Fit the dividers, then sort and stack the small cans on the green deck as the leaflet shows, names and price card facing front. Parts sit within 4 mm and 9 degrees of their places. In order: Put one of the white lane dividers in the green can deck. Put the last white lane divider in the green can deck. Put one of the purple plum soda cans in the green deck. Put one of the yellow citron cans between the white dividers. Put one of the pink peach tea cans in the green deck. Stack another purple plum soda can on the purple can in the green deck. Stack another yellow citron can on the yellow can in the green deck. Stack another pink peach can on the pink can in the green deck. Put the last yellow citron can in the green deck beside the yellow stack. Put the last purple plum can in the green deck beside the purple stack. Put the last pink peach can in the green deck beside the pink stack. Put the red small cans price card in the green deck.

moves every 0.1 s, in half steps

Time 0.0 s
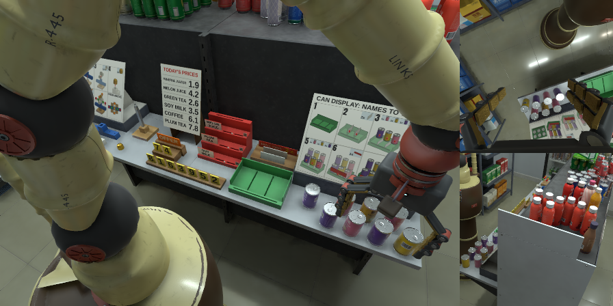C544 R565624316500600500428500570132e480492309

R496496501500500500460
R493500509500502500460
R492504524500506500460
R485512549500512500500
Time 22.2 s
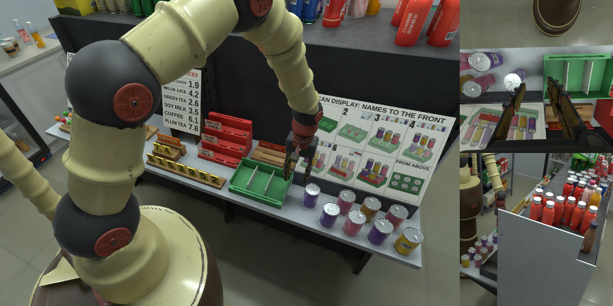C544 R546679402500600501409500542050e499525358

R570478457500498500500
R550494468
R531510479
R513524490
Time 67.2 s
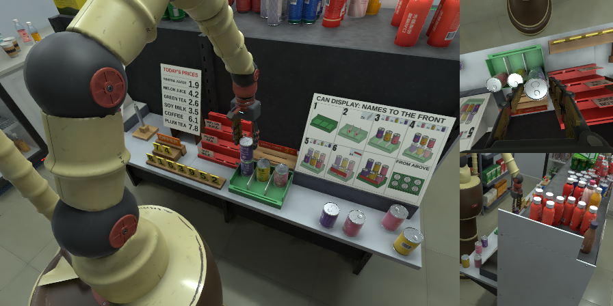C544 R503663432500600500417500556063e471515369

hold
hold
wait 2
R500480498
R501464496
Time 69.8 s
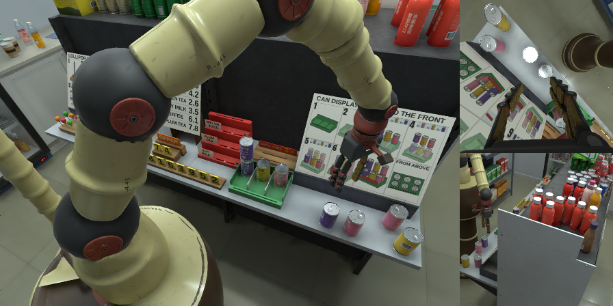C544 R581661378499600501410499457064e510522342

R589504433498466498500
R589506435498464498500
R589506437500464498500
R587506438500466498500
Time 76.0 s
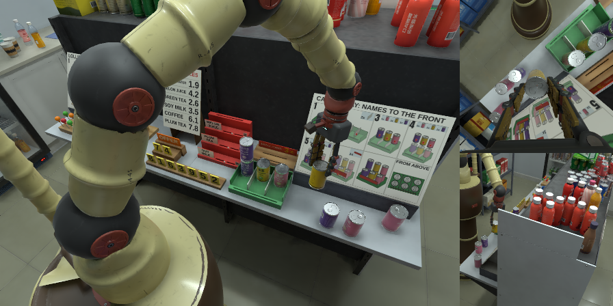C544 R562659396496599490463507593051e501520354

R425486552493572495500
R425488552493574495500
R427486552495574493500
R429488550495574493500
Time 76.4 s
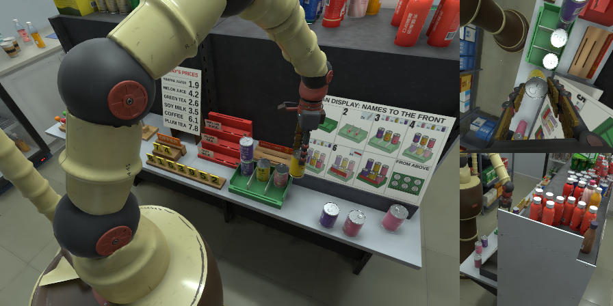C544 R546657408495599487515513598051e493519360

R427488550495574493500
R427488550493572493500
R429486550493572493500
R432486547495568493500
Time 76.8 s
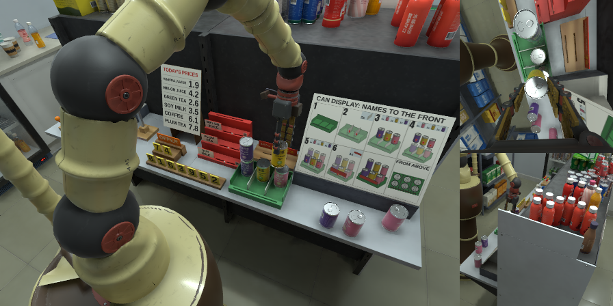C544 R531655419494599485563515576051e485518366

R440490542495562493500
R454500529497548494500
R471514519497532496500
R487524506500516500500
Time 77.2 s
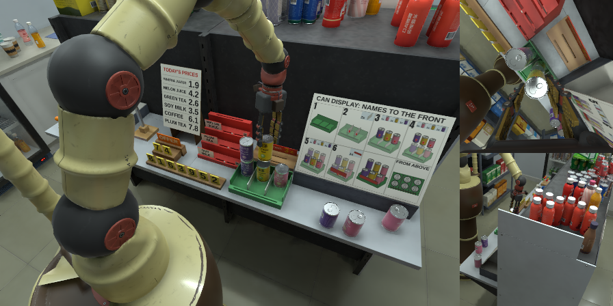C544 R521656426493598484586514549051e481519370

R498528500
R502516498
hold
hold
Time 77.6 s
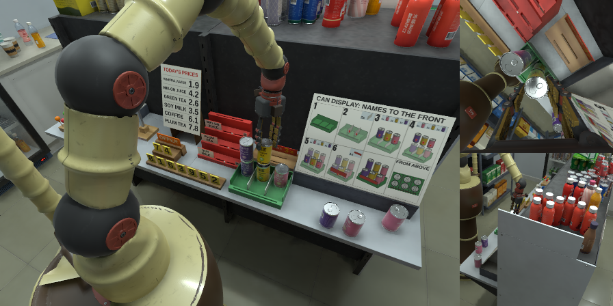C544 R521660426492598484587514547051e482521371

hold
hold
hold
R503496495
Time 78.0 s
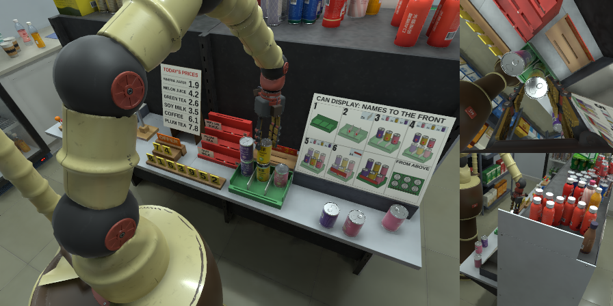C544 R520660426492598484587514547051e482521372

R503496493
R503496493
hold
hold
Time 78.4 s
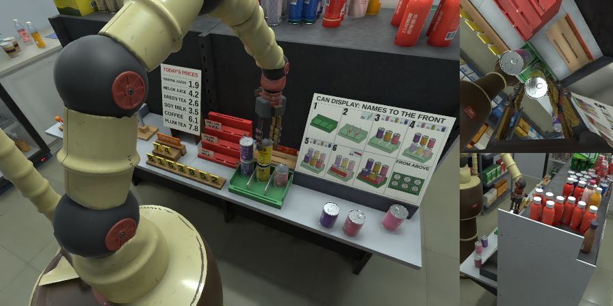C544 R521660426492598484587514547051e482521371

hold
R499498496500496500500
R499500496500492500500
R499502494500492500500
R499502496
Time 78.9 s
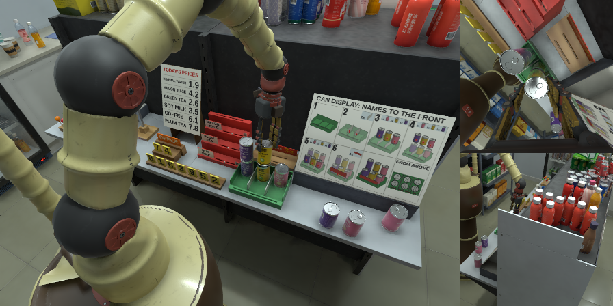C544 R521661426493598484585514550051e482521372

R499502496
R499502496
R499502496
R499506496
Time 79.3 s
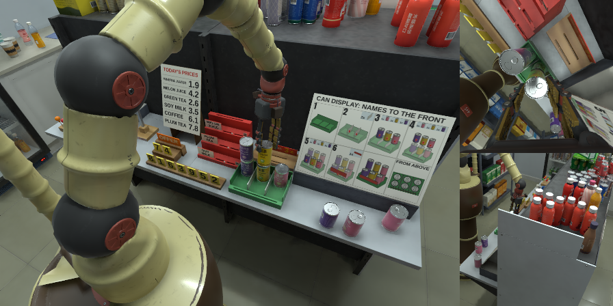C544 R521662426493598484585514551051e482522372

R499496496
hold
hold
hold
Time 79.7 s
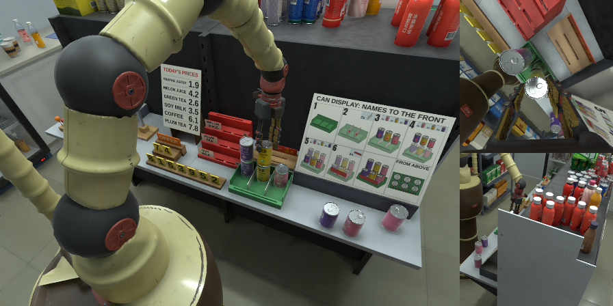C544 R521662426493598484585514551051e482522372

hold
hold
R502494502
R505494503502500500500
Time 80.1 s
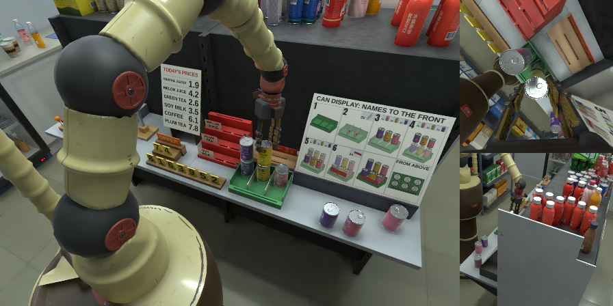C544 R521662426493598484585514551051e482522372

R502496500510500496500
R496498488517500493500
R491498481519500491500
R491500481517500491500
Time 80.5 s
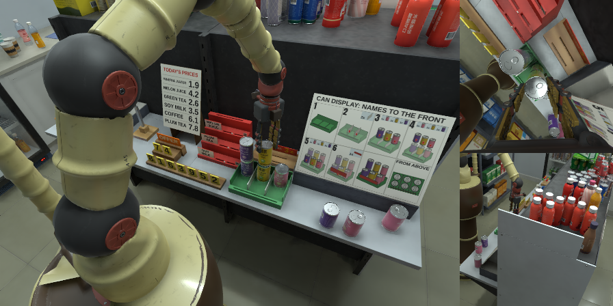C544 R521662425497600494585506552051e480518367

R494500487511500494500
R496502490506500497514
R499502494502500500513
hold
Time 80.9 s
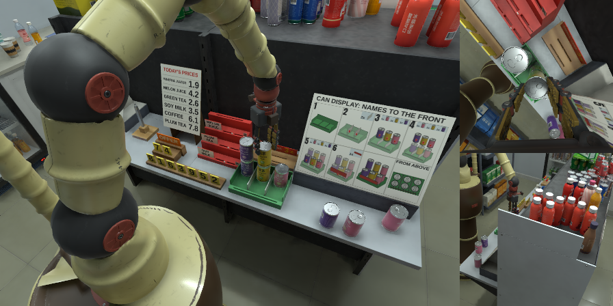C544 R520662423501600500586500552052e479516365

hold
hold
hold
hold
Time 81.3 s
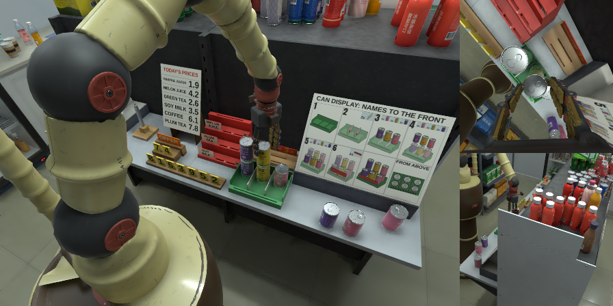C544 R520663423500600499586500552064e479516365

hold
hold
R496496501499500494500
R490496504496500490481
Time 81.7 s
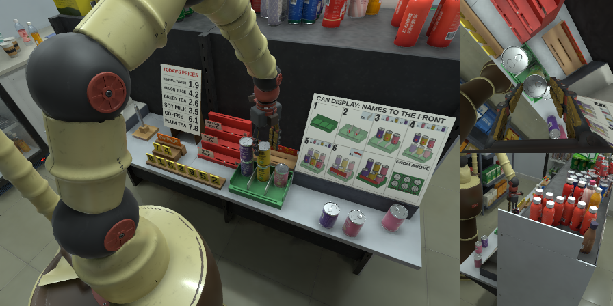C544 R520663423502600499586499552064e478516365

R490496502497500492500
R496496499
hold
hold
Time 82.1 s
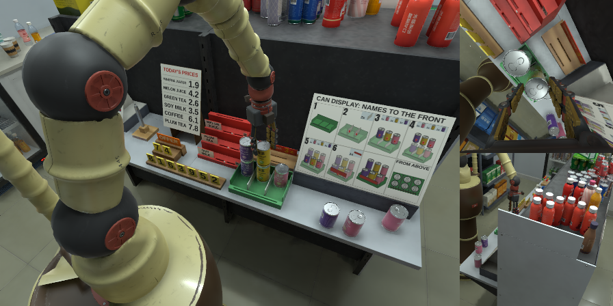C544 R518663424505600497585497552059e476516366

hold
hold
hold
R500496498502500500493
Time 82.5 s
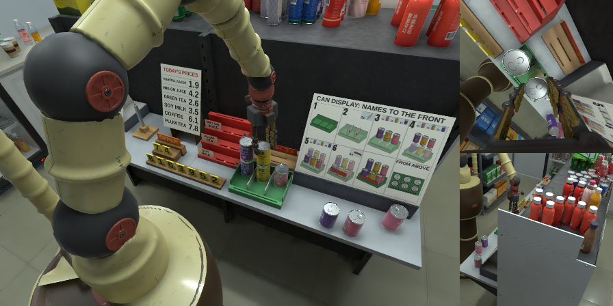C544 R518663424505600497585497552051e476516366

R499496496502500500504
hold
hold
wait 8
R499490496498500500500
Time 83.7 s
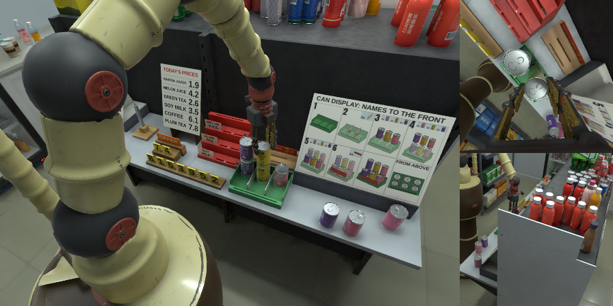C544 R518663424505600498585497552051e476515365

R502484498496502503500
R505484503489504510500
R509490505484504515500
R511494506482504517500
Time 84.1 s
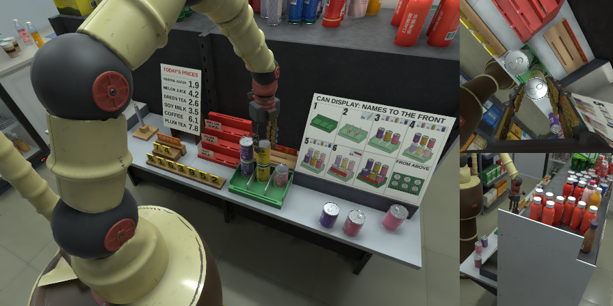C544 R519661424501600493586503550051e479517368

R509494505486502514500
R504492501493502507500
hold
hold
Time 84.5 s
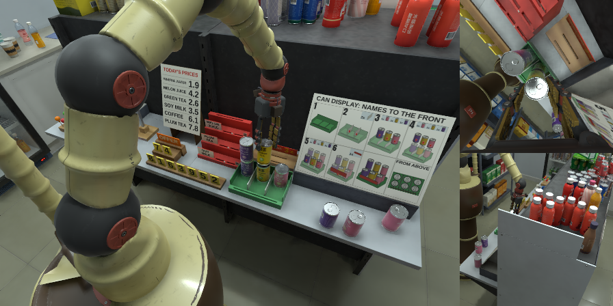C544 R520661426492598484587515548051e482521371

R499494496500500500500
hold
hold
hold
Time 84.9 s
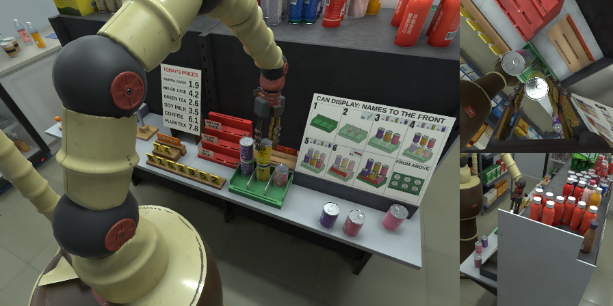C544 R520660426492598484587514548051e482521371

hold
R499496494500498500500
R499500496
R499502496500498500500
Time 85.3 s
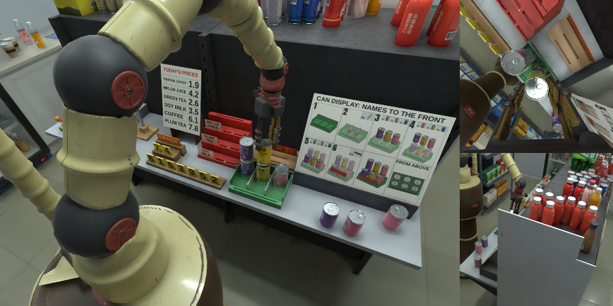C544 R520661426492598484586514549051e482521372

R500504498
R500504498
R499504496
R499502496
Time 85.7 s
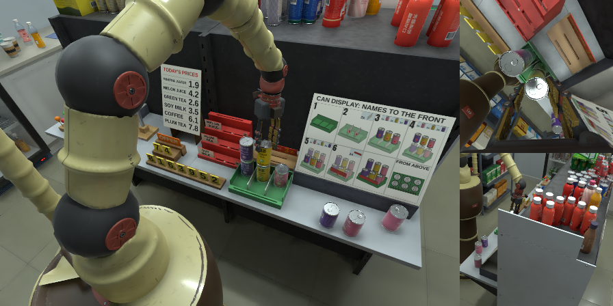C544 R520662426492598484586515549051e482522372

R499496496
hold
hold
hold
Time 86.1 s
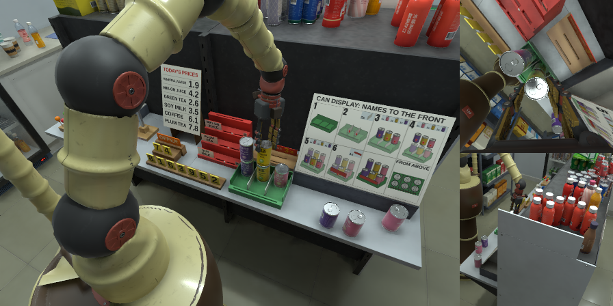C544 R520662426492598484586515549051e482522372

hold
hold
R502494502502500500500
R503494504504500499500
R502496498510500496500
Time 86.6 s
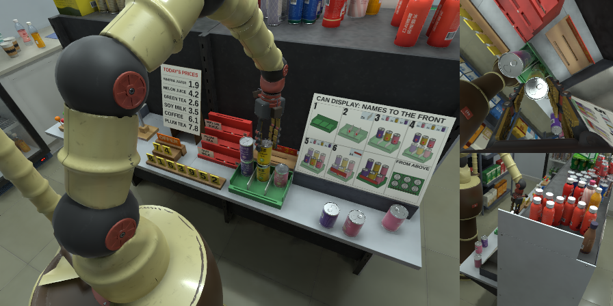C544 R521662427493599486586513549051e482522372

R496498486515500494500
R493498481519500491500
R491498481517500491500
R494498487511500494500
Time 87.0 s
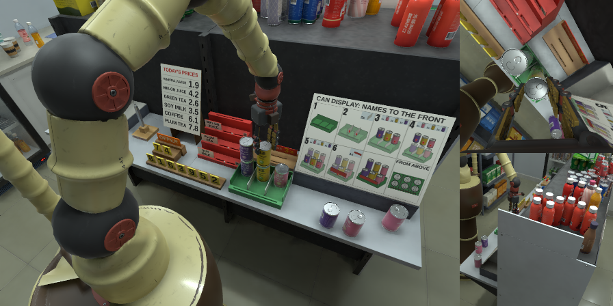C544 R519663424498600497586503550051e479517366

R497500492506500497515
R499500494502500500513
hold
hold
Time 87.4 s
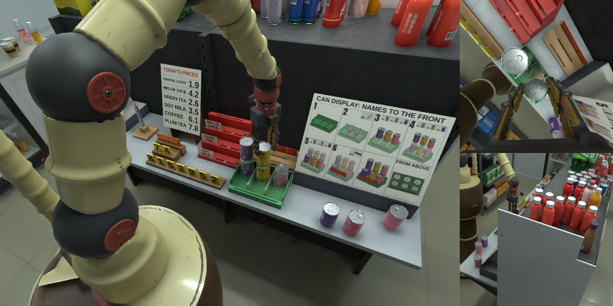C544 R519663423500600500586500550057e479516365

hold
hold
hold
hold
R500482498
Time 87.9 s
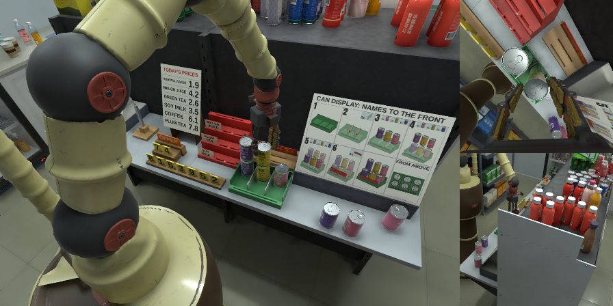C544 R519663423500600500586500550064e479516365

R502466498
R505452495500498500500
R510452488500494500500
R527468480500486500500
